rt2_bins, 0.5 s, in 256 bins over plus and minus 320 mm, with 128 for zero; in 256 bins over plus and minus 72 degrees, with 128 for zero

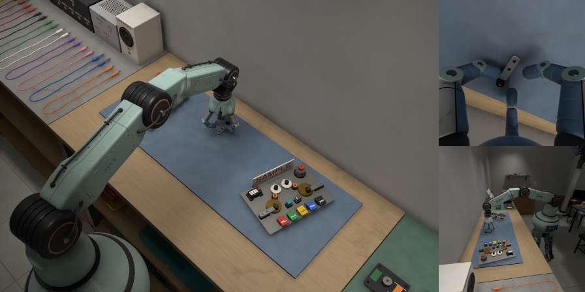R 85 -689 885, 3 -1 -100, 99 10 3, 36, tips 0 -26 133, 22 13 133, -23 13 132. Base. Camera -649 116 2085, 43 -47 -77, -72 -69 2

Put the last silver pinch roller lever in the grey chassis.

0 128 127 126 128 128 128 189 128 128 128 128 128 128 128 128 128 128 128 128
